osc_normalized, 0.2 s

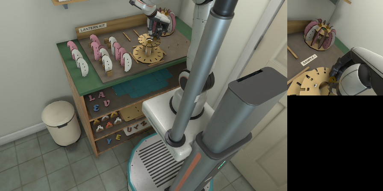R 564 -113 1010, 2 1 -100, 26 -97 0, 16, tips 21 48 176, 34 85 178, 8 85 178, -14 57 89, -30 56 80. Base. Camera -336 526 1699, 55 -37 -75, -49 -87 7

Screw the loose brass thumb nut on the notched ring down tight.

[0.005, 0.002, 0.000, -0.001, -0.003, -0.630, 0.99, 0.000, 0.000, 0.000, 0.000, 0.000, 0.000, 0.000, 0.000, 0.000, 0.001, 0.003, -0.015, 0.000, 0.000, -0.006, 0.000, 0.000, 0.000]
